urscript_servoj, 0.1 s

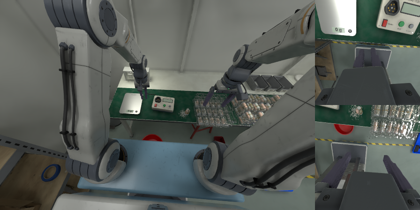R joints 14 3 130 0 47 -14, 560 -257 317, 0 0 -100, 0 -100 0, 80. L joints -9 30 114 1 38 19, 665 120 216, -2 0 -100, 17 -98 0, 16. Torso joints 760. Camera 233 5 738, 58 4 -81, 7 -100 0
servoj([0.2502, 0.0485, 2.2740, -0.0004, 0.8179, -0.2501]) # right
rq_move(0) # right
servoj([-0.1637, 0.5254, 1.9831, 0.0104, 0.6566, 0.3302]) # left
rq_move(205) # left
set_torso([0.760])

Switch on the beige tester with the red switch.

servoj([0.2506, 0.0494, 2.2730, 0.0000, 0.8191, -0.2507]) # right
servoj([-0.2221, 0.7280, 1.7972, 0.0200, 0.6471, 0.4505]) # left
rq_move(234) # left
